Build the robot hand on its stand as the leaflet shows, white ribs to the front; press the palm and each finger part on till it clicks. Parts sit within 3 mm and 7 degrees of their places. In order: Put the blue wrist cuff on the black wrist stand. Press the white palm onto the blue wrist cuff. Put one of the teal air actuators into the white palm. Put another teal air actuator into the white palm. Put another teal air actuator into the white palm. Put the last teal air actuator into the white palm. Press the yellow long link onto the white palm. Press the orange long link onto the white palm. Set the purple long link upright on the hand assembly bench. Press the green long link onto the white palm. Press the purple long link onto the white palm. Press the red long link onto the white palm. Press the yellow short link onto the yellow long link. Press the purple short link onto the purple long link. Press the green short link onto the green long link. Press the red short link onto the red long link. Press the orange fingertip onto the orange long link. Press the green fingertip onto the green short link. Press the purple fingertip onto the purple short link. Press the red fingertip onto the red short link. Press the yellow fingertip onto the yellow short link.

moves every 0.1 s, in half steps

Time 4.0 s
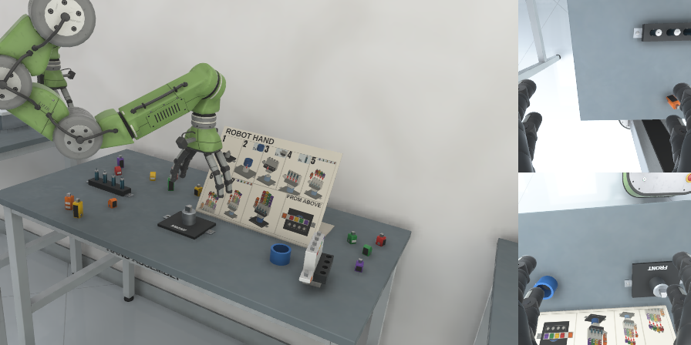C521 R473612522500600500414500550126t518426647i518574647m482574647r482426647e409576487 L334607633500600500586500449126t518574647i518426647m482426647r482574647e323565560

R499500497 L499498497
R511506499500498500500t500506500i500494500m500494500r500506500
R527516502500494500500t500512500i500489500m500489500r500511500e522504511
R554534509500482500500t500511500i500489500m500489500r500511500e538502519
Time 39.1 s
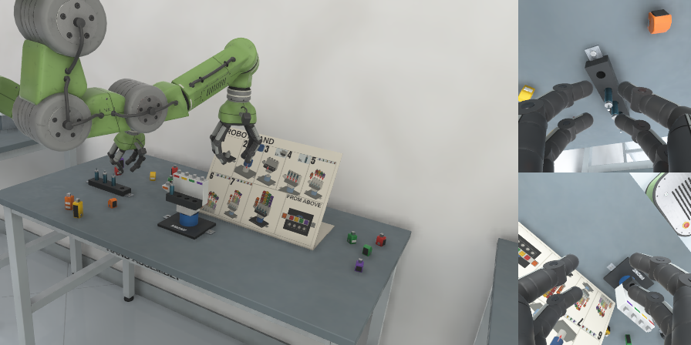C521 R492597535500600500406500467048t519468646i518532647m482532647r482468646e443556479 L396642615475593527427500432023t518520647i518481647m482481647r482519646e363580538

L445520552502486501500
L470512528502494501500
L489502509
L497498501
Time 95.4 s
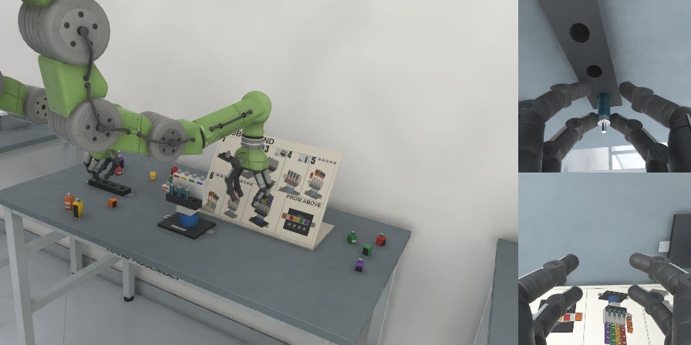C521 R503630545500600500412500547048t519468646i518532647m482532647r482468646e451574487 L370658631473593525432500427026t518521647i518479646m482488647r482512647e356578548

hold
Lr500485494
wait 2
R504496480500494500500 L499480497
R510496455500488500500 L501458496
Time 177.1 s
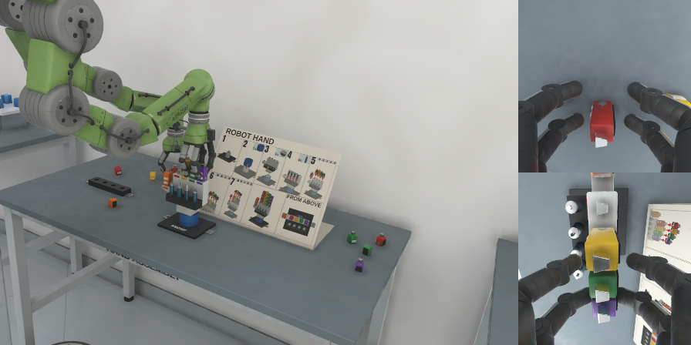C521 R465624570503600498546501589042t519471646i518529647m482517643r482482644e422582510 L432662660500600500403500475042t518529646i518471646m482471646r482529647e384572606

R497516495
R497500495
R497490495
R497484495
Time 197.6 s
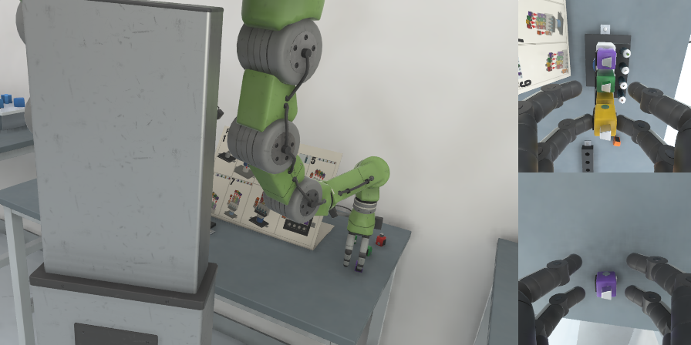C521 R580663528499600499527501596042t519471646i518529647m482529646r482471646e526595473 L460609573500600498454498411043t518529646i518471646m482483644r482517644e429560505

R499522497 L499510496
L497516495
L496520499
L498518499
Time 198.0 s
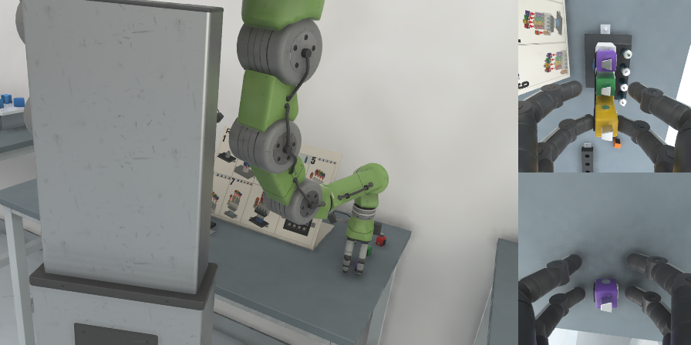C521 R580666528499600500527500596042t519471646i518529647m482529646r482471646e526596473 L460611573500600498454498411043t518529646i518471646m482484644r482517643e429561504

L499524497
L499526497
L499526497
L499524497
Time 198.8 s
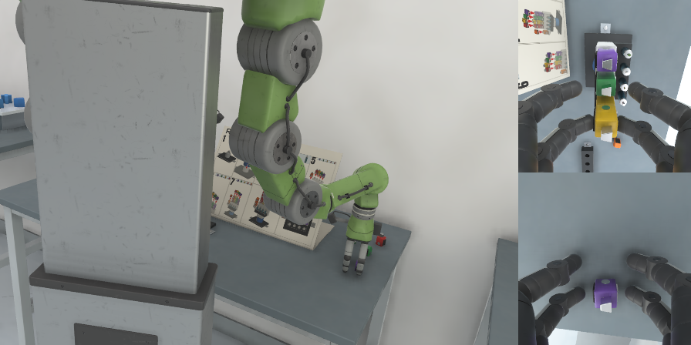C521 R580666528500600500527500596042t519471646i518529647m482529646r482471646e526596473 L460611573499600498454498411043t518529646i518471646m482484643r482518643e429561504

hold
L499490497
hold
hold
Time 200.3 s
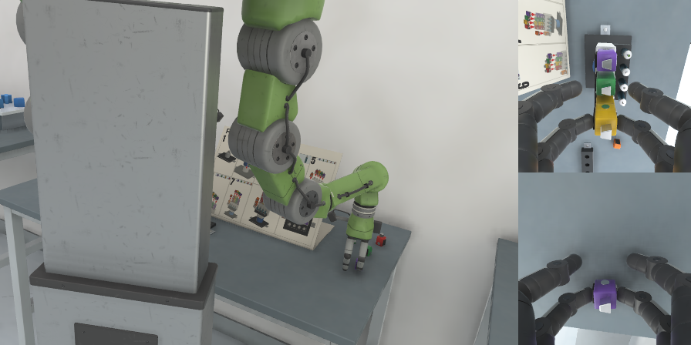C521 R580663528500600500526500596042t519471646i518529647m482518644r482482644e526596473 L460611573500600498454498411043t518529646i518471646m482483645r482518644e429560504

R470442514501482498500 L499498497t500498500i500502500r500499500
R446434529500466500500 Lt500497500i500503500m500501500r500499500
R423430544500440500500
R409434553500420500500 L497498497
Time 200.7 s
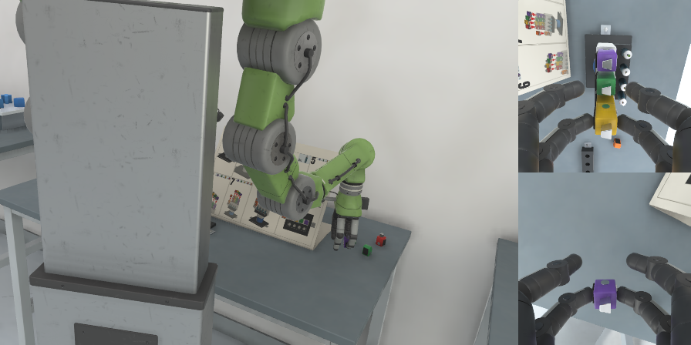C521 R568650535501600501496499600042t519471646i518529647m482518644r482482644e522594473 L461610573500600498454498411037t518527646i518473646m482482645r482520645e429560504

R401438558498410499500 L497484497m500502499r500497499
R396440561497406501500 L496466499
R392442560499406502500 L488454505r500496499
R392444555499406502500 L474458510
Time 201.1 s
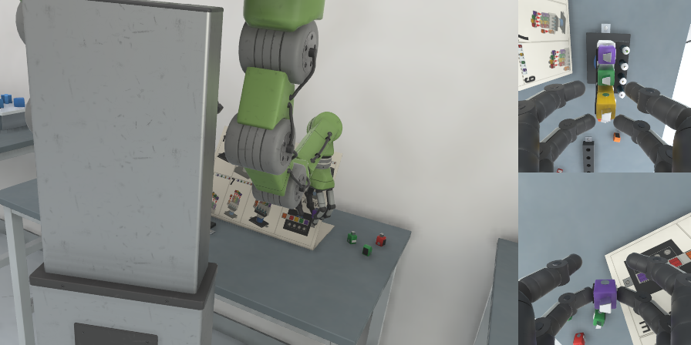C521 R547638547501600500436501577042t519471646i518529647m482518644r482482644e519589476 L459604573500600498454498411037t518526646i518474646m482483644r482517644e429557505

R389442550499404502500 L443484526m500493501r500506501
R386440547500404500500 L416510540500498500500m500491502r500509502
R381442541500404500500 L400534543500490500500m500491502r500509502e467530523
R381442535500406500500 L397542538502478501500t500501500i500499500r500506501
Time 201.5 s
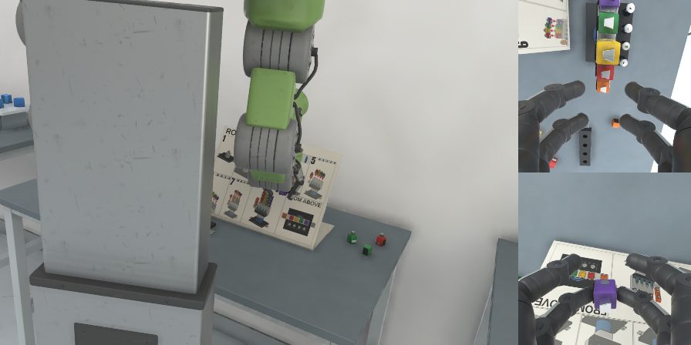C521 R524626557502600500402502519042t519471646i518529647m482518644r482482644e514583481 L443607581500600498458498409037t518526646i518474646m482475646r482524646e424558509

R381442529499406502500 L393548524502452501500
R381442522499406502500 L390550508502430501500
R381444516499406502500 L385552490502416501500m500499500
R382444512499408502500 L386556476502410501500
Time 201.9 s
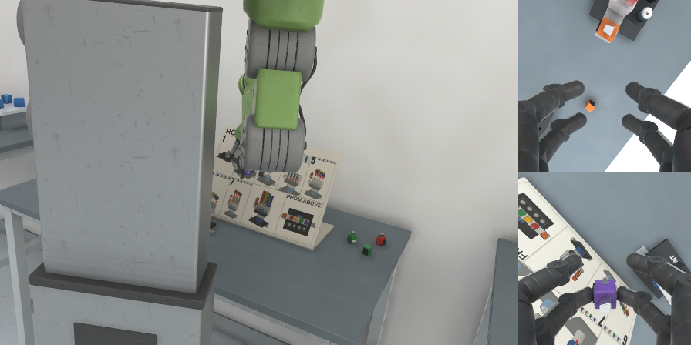C521 R500615562501600501411501454042t519471646i518529647m482518644r482482644e508575487 L420617583501600498507498400039t518527646i518473646m482474646r482526646e416563508

R382448512501410503500 L395570468501408503500
R387454512501414503500 L411582469501412503500
R400470512500434500500e464464528 L438588478501422503500
R417486509500456500500e467474523 L463584486501434503500e490536486
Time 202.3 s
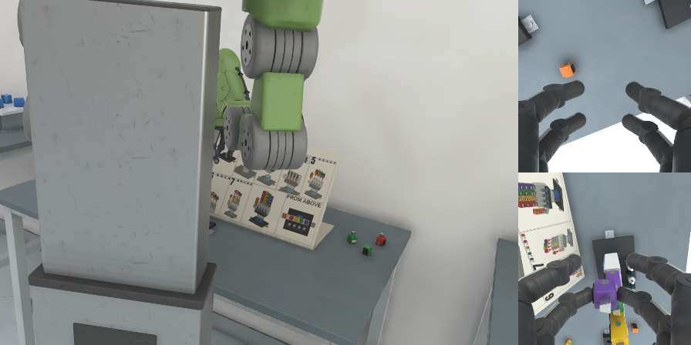C521 R477607564501600501447501415042t519471646i518529647m482518644r482482644e500566492 L403634578501600499562498421039t518527646i518473646m482473646r482527646e410569502

R446508505501478503500e479494512 L485568493501458503500e497522495
R474520502501488503500e490510505 L497548495501478503500
R494516498 L503520497
hold
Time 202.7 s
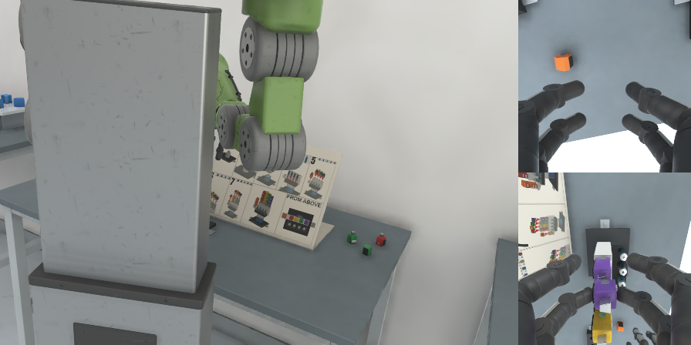C521 R472610565500600501455501411042t519471646i518529647m482518644r482482644e497566494 L402643577500600499573499432039t518527646i518473646m482473646r482527646e409573501

hold
hold
R501500498
hold
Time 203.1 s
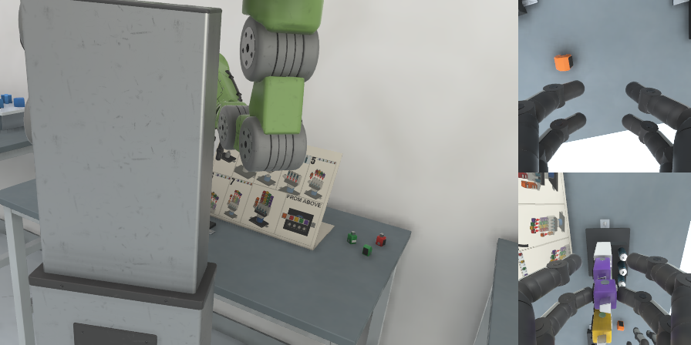C521 R472610565500600501454501411042t519471646i518529647m482518644r482482644e497566494 L402643577500600499573500432039t518527646i518473646m482473646r482527646e409573501

hold
R503500499 L504498499
hold
hold
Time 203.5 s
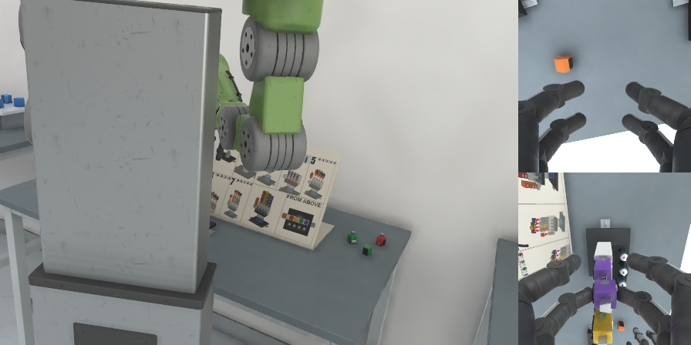C521 R472610565500600501454501411042t519471646i518529647m482518644r482482644e497566494 L402643577500600500573500431039t518527646i518473646m482473646r482527646e409573501

hold
R504502499 L501500498
R508506502497502501500
R506510502
R503512499500500500500
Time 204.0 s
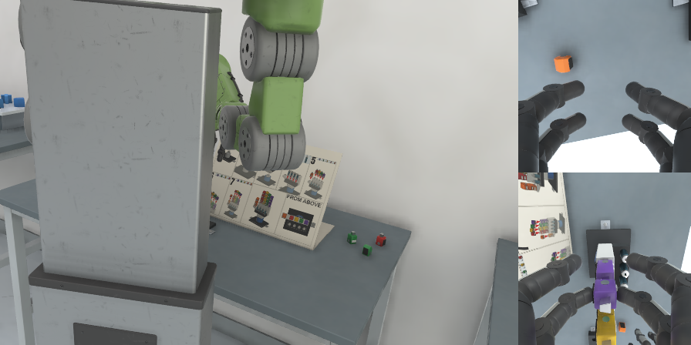C521 R473612566500600500454500411042t519471646i518529647m482518644r482482644e498567495 L402643577500600500573500431039t518527646i518473646m482473646r482527646e409573501

R501510498
R501510496
R501510496
R501514496
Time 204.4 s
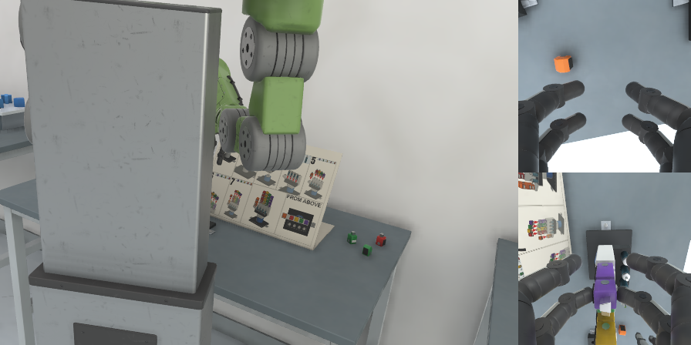C521 R473614566500600501454501411042t519471646i518529647m482518644r482482644e498568494 L402643577500600500573500431039t518527646i518473646m482473646r482527646e409573501

R501516498
R503518499
R503520497
R503524497
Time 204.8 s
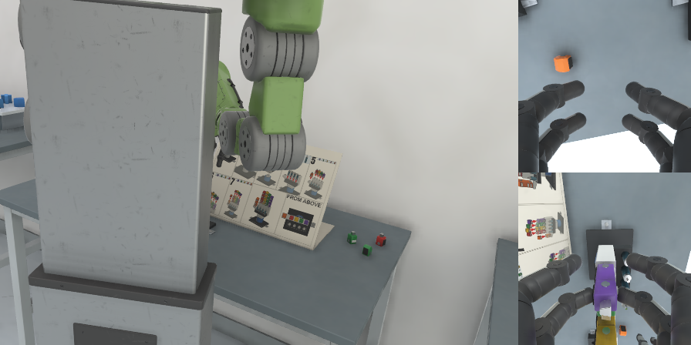C521 R472616566499600502454501411042t519471646i518529647m482518644r482483643e498570494 L402643577500600500573500431039t518527646i518473646m482473646r482527646e409573501

hold
hold
R503506497
R502496494
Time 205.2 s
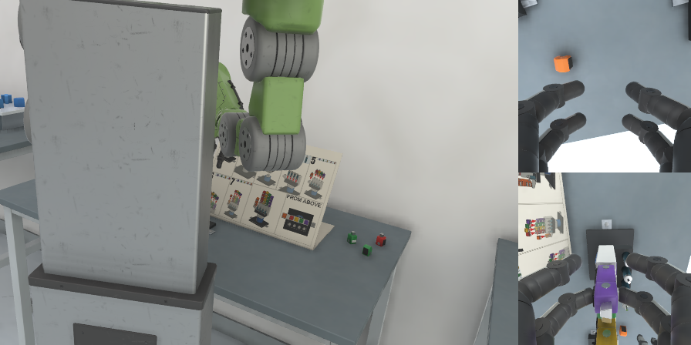C521 R472617566499600502454501411042t519471646i518529647m482519644r482483643e498570494 L402643577500600500573500431039t518527646i518473646m482473646r482527646e409573501

R501488496
R501484496
R503484497
R501486496
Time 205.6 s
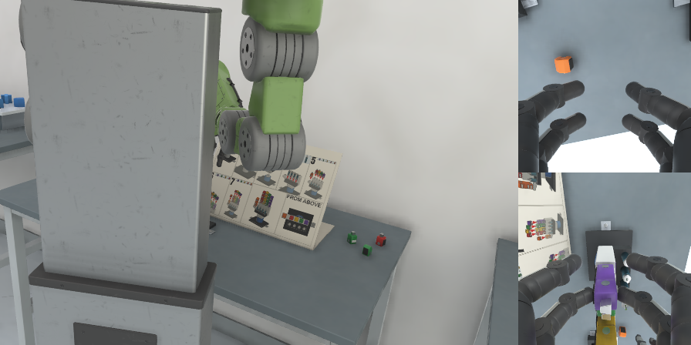C521 R473615566500600500454500411042t519471646i518529647m482518645r482482644e498569494 L402643578500600499573499431039t518527646i518473646m482473646r482527646e409573501

hold
hold
R503492497m500485494r500515494
R503494499m500495498r500505498
R503498497m500501500r500499500
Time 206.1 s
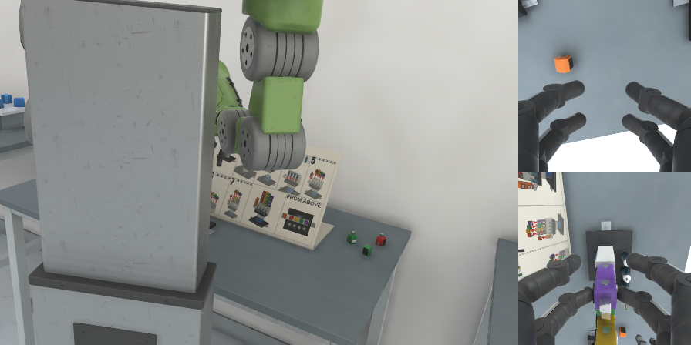C521 R472615566500600501454501411042t519471646i518529647m482519645r482482645e497569494 L402643577500600499573500431039t518527646i518473646m482473646r482527646e409573501

Rt500498500i500502500m500501500
Rm500501500r500498500
R501498498t500501500i500499500
R501484498t500501500i500499500
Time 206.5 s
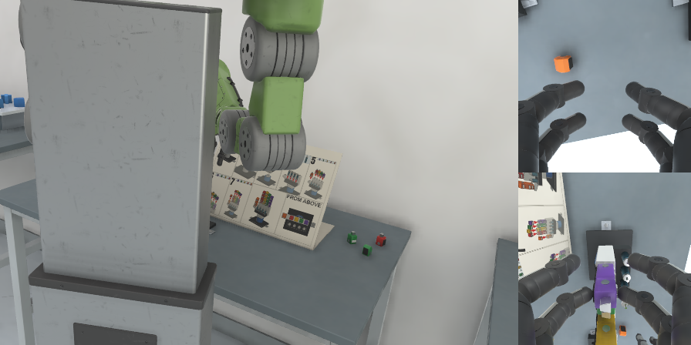C521 R473615566500600501454501411043t519471646i518530647m482521645r482479645e498569494 L402643577500600500573500431039t518527646i518473646m482473646r482527646e409573501

R503464497
R518448495500498500500m500501500r500499500
R538444493500496500500m500506501r500494501
R573458494500490500500m500507501r500493501
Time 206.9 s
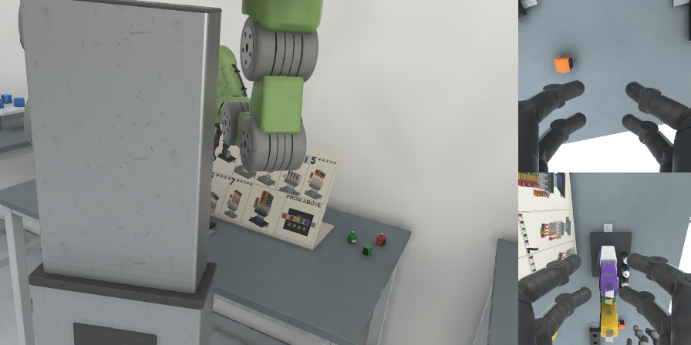C521 R478605566500600501456501410042t519471646i518529647m482523646r482477646e499564494 L402643577500600499573499431039t518527646i518473646m482473646r482527646e409573501

R609474495500484500500m500507501r500493501
R633490499498480499500
R642494504498476499500e544494500 Le499498502
R644498505498474499500e544502506 Le499496502
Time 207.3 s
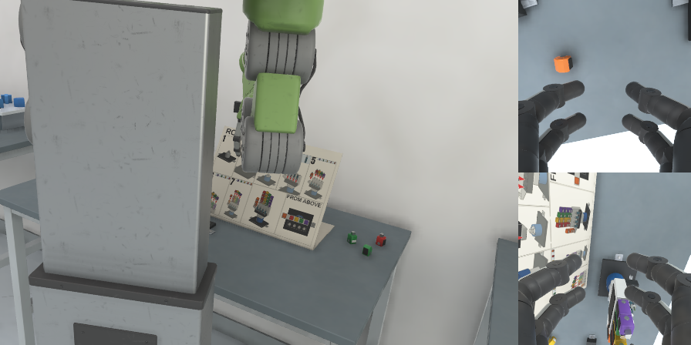C521 R504602566499600501470500405042t519471646i518529647m482528646r482472646e508561491 L402643577500600500573500431039t518527646i518473646m482473646r482527646e409572501

R643498500499474497500
R644496492501474498500
R643496486501474498500
R640498476501474498500
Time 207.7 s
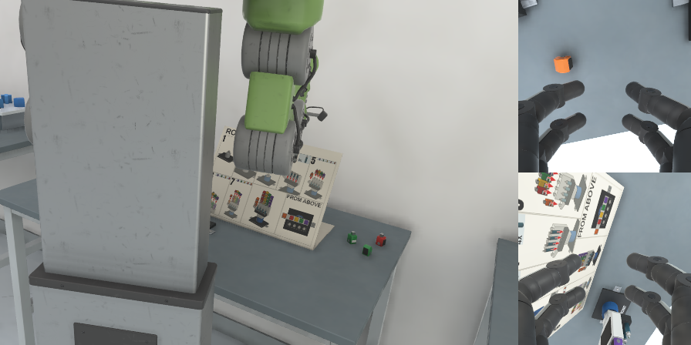C521 R533602565499600500488500401042t519471646i518529647m482528646r482472646e517560491 L402643577500600499573499431039t518527646i518473646m482473646r482527646e409572501

R641502472501476498500
R638510469501476498500
R638518469499474497500
R635530474499474497500
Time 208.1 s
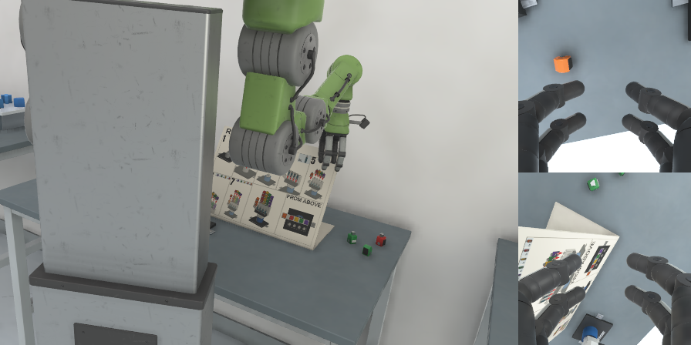C521 R562605559498600500506500400042t519471646i518529647m482529647r482472646e527558491 L402643577500600500573500431039t518527646i518473646m482473646r482527646e409572501

R626544486501476498500
R608566510501478496500
R591586532501476496500
R570606544501476496500
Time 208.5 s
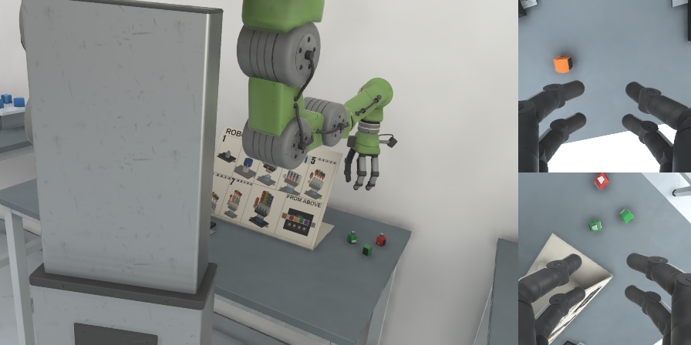C521 R583620562499600499523499403042t519471646i518529647m482529647r482471646e538560498 L403643577500600500573500431039t518527646i518473646m482473646r482527646e409572501

R552616542503476497500
R532624531503480497500
R519620519505484497500
R508592509505490497500
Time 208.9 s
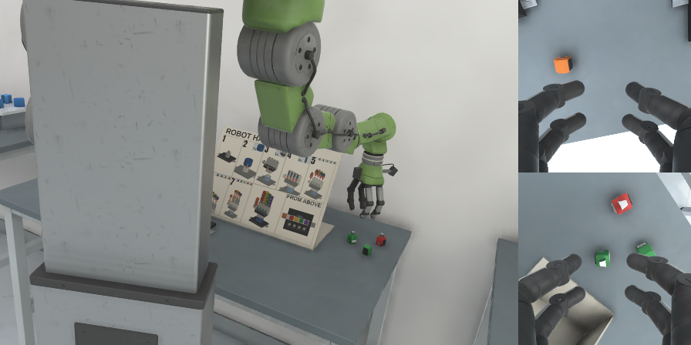C521 R590644567499600498536499407042t519471646i518529647m482529647r482471646e546565506 L403643577500600500573500431039t518527646i518473646m482473646r482527646e409572501

R501558503505494497500
R497528501
hold
hold
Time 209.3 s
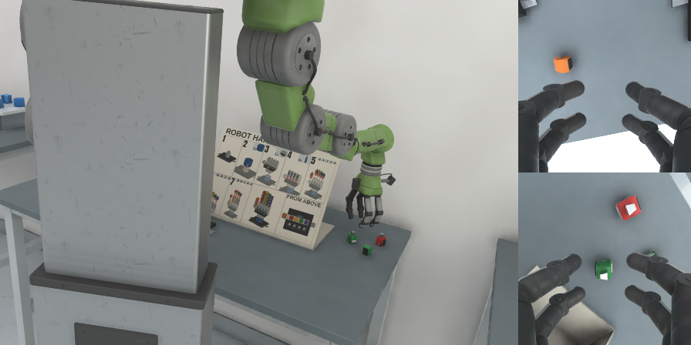C521 R590650568500600500538500407042t519471646i518529647m482529647r482471646e547568507 L403643577500600500573500431039t518527646i518473646m482473646r482527646e409572501

hold
hold
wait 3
R497496497
hold
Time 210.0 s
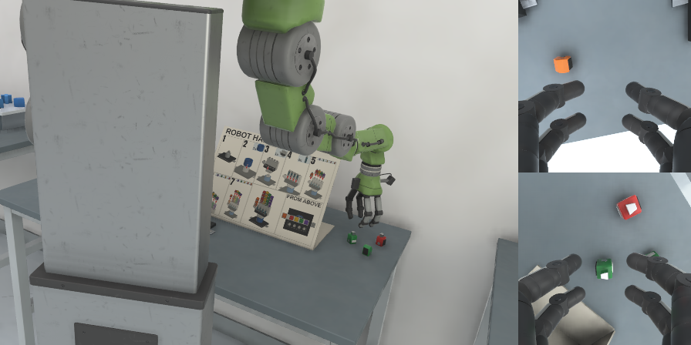C521 R590650568500600500537500407042t519471646i518529647m482529647r482471646e546568507 L403643577500600500573500431039t518527646i518473646m482473646r482527646e409572501

Re501506504
R498498499
R498510499
R496528499
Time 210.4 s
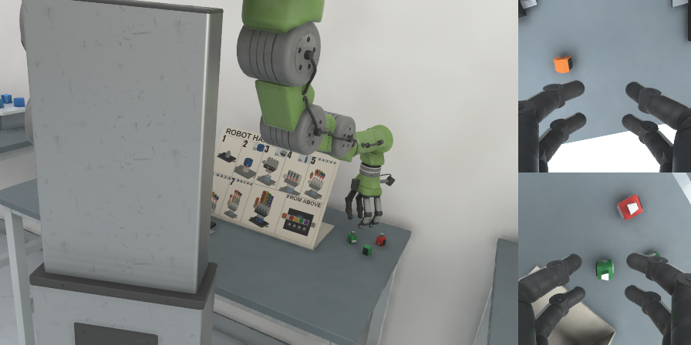C521 R590651568500600500537500407042t519471646i518529647m482529647r482471646e546569507 L402643577500600500573500431039t518527646i518473646m482473646r482527646e409572501

R496546499498500499500
R498552499
R498548499
R499534497
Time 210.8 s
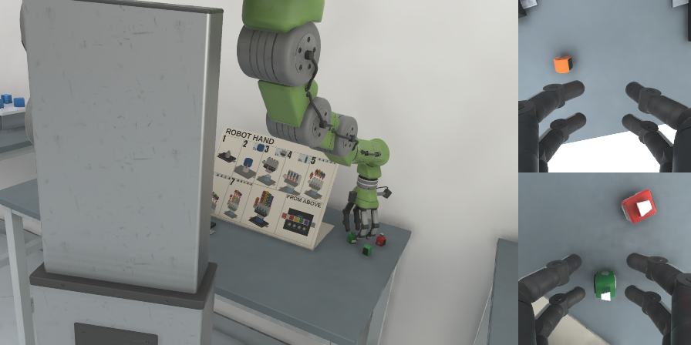C521 R590662568500600499537499407042t519471646i518529647m482529647r482471646e548569510 L403643577500600500573500431039t518527646i518473646m482473646r482527646e409572501

R499518497
R497506497
R497500497
hold
